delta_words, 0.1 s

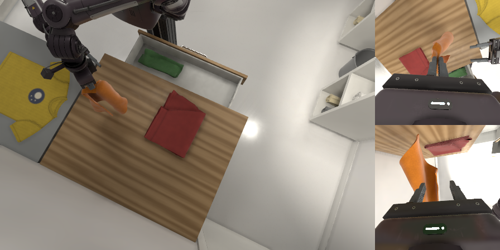R -433 942 444, 74 26 -62, 64 0 76, 62. L -351 754 298, -8 98 -16, -52 10 85, 4. Base. Camera 2011, 0 98 19, 100 0 0

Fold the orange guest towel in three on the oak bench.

R right 7 down 1 near 6 close 5 L right 0 tipaway 0 close 4 B500500500
